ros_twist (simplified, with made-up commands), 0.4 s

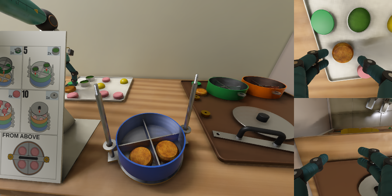R 457 -364 103, -1 0 -100, -33 95 0, 57, tips 0 -38 145, 12 37 146, -12 36 146. L 504 578 51, 0 0 -100, 16 -99 0, 56, tips 0 37 146, 12 -36 147, -12 -36 147. Base. Head 24 30. Camera 191 37 259, 79 35 -50, 41 -91 0

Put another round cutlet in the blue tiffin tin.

right_twist: {linear: {x: 0.000, y: 0.000, z: 0.000}, angular: {x: 0.00, y: 0.00, z: 0.00}}
right_gripper: {position: 0.058}
right_thumb: {thumb_x: 0.000, thumb_y: 0.000, thumb_z: 0.000}
right_index: {index_x: 0.000, index_y: 0.000, index_z: 0.000}
right_middle: {middle_x: 0.000, middle_y: 0.000, middle_z: 0.000}
left_twist: {linear: {x: 0.000, y: -0.001, z: -0.061}, angular: {x: 0.00, y: 0.00, z: 0.05}}
left_gripper: {position: 0.057}
left_thumb: {thumb_x: 0.000, thumb_y: 0.000, thumb_z: 0.000}
left_index: {index_x: 0.000, index_y: 0.000, index_z: 0.000}
left_middle: {middle_x: 0.000, middle_y: 0.000, middle_z: 0.000}
cmd_vel: {linear: {x: 0.000, y: 0.000}, angular: {z: 0.000}}
head: {pan: 0.00, tilt: 0.00}
